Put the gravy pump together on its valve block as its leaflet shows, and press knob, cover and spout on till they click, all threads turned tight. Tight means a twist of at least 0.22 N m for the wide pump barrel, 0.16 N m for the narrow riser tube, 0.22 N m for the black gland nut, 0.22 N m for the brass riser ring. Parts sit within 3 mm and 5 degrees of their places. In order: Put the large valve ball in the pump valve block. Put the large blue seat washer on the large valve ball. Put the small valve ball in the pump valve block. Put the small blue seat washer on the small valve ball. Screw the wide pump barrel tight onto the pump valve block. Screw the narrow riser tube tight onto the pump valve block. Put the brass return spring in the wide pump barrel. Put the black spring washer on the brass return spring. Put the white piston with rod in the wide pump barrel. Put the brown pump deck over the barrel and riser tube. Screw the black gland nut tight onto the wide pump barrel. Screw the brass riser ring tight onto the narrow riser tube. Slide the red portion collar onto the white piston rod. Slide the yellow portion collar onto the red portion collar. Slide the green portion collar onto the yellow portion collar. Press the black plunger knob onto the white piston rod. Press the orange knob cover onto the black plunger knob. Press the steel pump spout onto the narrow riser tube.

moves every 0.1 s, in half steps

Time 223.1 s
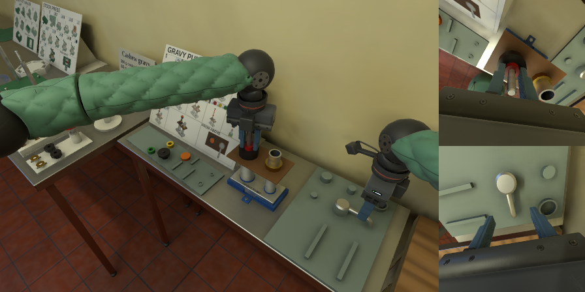C542 R585645351500600500564500577065e588549229 L515624386500600500594500466025e393570344

L498498499500500500510
hold
hold
hold
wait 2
L498474499500500500503
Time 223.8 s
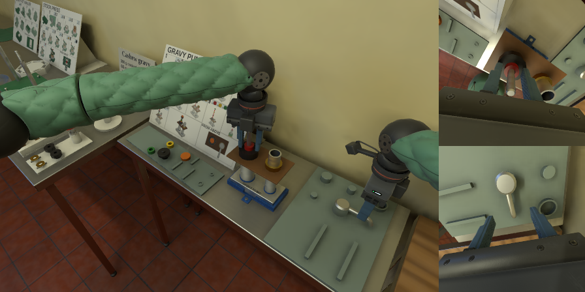C542 R585645351500600500564500577065e588549229 L515624386500600500594500466035e394570344

L496450499
L490420500
L479402507e518458489
L454410523e493458498
L431440539
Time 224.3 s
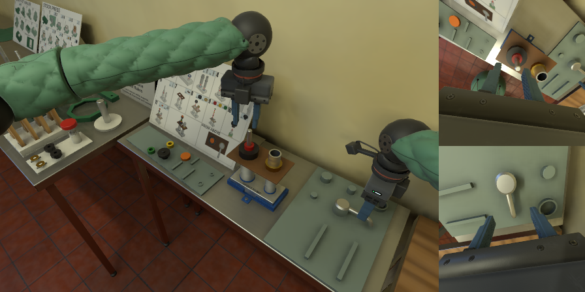C542 R585645351500600500563500577065e588549229 L510604389500600500594500466038e390559345

L416490551
L412532554
L410556555e447540521
L415560549e453540518
L417558549e458540514
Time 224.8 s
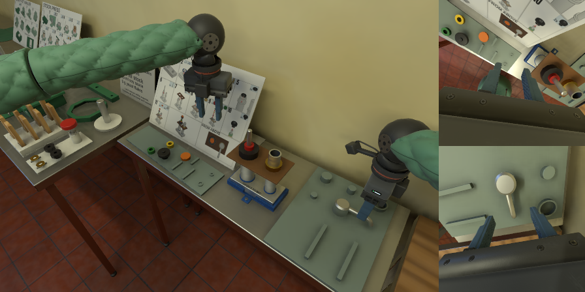C542 R585645351500600500564500577065e588549229 L489611403500600500594500466038e370564352

L415562549e458546512
L415560549e464544511
L412562552e463544509
L414566552e466544506
L419566548
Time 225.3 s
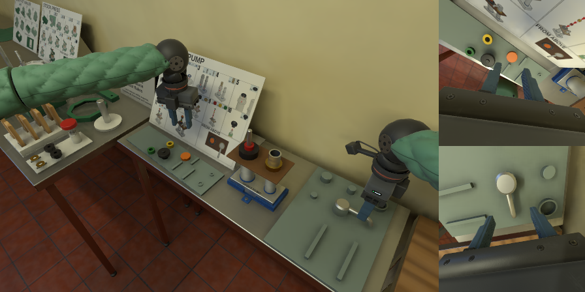C542 R585645351500600500564500577065e588550229 L464631419500600500594500466038e353573355

L428572542
L439572535
L460564522
L478546510e518530500
L492522502
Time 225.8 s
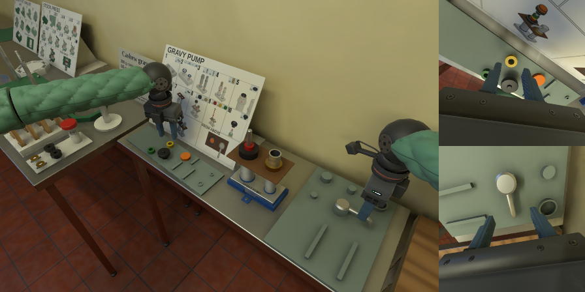C542 R585645351500600500564500577065e588550229 L450649428500600500594500466038e345584356

L496502499
hold
hold
L500512498
L501528498
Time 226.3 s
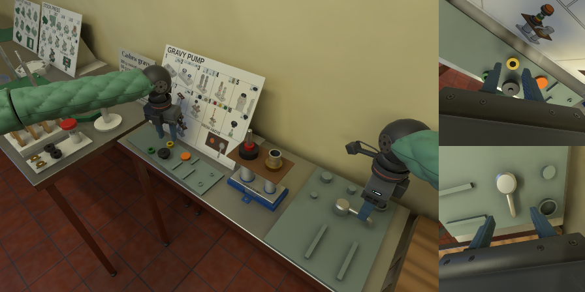C542 R585645351500600500563500577065e588549229 L450650428500600500594500466038e345584356

L500536498
L498530499
L498518499
hold
hold
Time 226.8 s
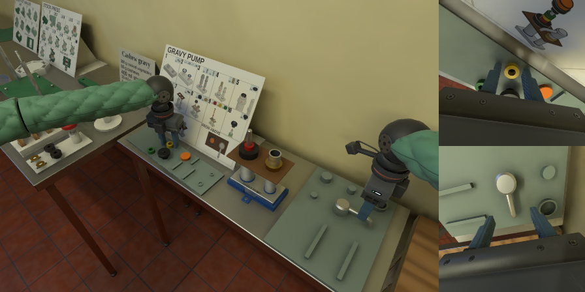C542 R585645351500600500563500577065e588549229 L450659428500600500594500466038e346588355

hold
L498496499500500500484
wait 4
L497496497500500500496
hold
hold
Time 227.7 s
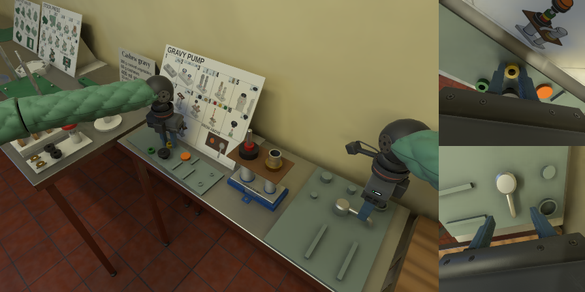C542 R585645351500600500564500577065e588549229 L450658428500600500594500466025e346588355

L498476499
L500450498
L507416494e522466499
L515394486e529450499
L529384476500504500500e541446498
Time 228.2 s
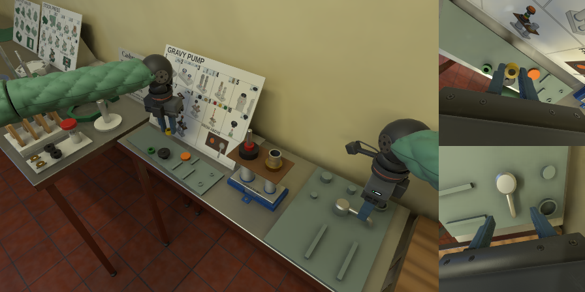C542 R585645351500600500564500577065e588549229 L453639426500600500594500465025e346579356

L543390467500512500500
L562406458500528500500
L576424449500544500500
L587442442500548500500e590478489
L592454439500544500500e593482484
